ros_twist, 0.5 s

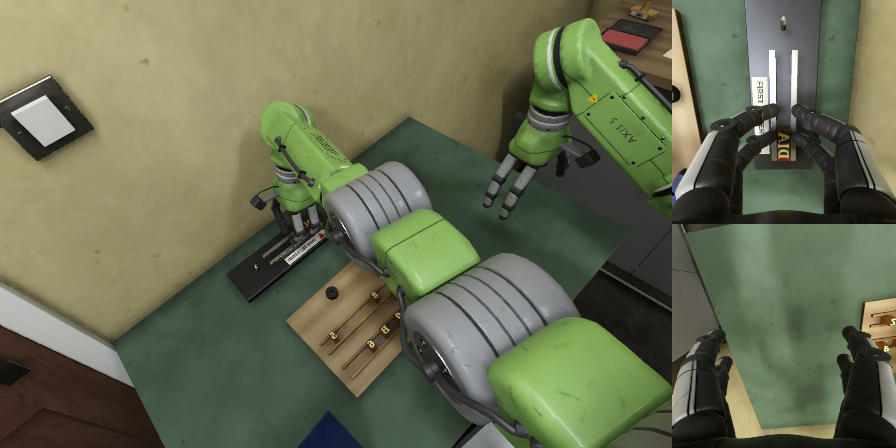R 421 -184 130, 0 0 -100, 0 100 0, 126, tips 18 -74 147, 18 74 147, -18 74 147, -18 -74 147. L 691 178 46, -1 22 -98, 100 8 0, 12, tips 18 15 146, 18 -13 146, -18 -17 146, -18 17 146. Base. Camera 175 308 703, 56 -25 -79, -57 -81 -16

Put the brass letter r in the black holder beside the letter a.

right_twist: {linear: {x: 0.000, y: 0.000, z: 0.000}, angular: {x: 0.00, y: 0.00, z: 0.00}}
right_gripper: {position: 0.126}
right_thumb: {thumb_x: 0.000, thumb_y: 0.000, thumb_z: 0.000}
right_index: {index_x: 0.000, index_y: 0.000, index_z: 0.000}
right_middle: {middle_x: 0.000, middle_y: 0.000, middle_z: 0.000}
right_ring: {ring_x: 0.000, ring_y: 0.000, ring_z: 0.000}
left_twist: {linear: {x: 0.000, y: 0.001, z: 0.009}, angular: {x: 0.00, y: 0.00, z: 0.00}}
left_gripper: {position: 0.026}
left_thumb: {thumb_x: 0.000, thumb_y: 0.000, thumb_z: 0.000}
left_index: {index_x: 0.000, index_y: 0.000, index_z: 0.000}
left_middle: {middle_x: 0.000, middle_y: 0.000, middle_z: 0.000}
left_ring: {ring_x: 0.000, ring_y: 0.000, ring_z: 0.000}
cmd_vel: {linear: {x: 0.000, y: 0.000}, angular: {z: 0.000}}
